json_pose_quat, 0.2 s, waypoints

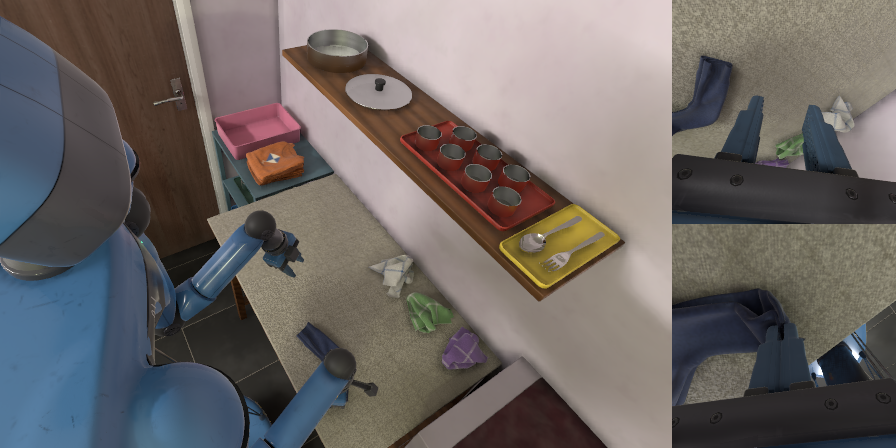R 378 -109 46, -1 -3 -100, -57 -82 3, 4. L 431 221 225, 37 -6 -93, 80 52 29, 40. Base. Camera 136 -359 1147, 39 54 -75, 85 -52 7
{"right": {"position": [0.378, -0.109, 0.046], "rotation": [0.014, 0.955, -0.296, -0.002], "gripper": 0.004}, "left": {"position": [0.431, 0.221, 0.225], "rotation": [0.179, 0.484, 0.854, 0.067], "gripper": 0.040}, "base": [0.000, 0.000, 0.000]}

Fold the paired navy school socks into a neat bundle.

{"right": {"position": [0.385, -0.100, 0.056], "rotation": [0.041, 0.954, -0.295, -0.011], "gripper": 0.002}}
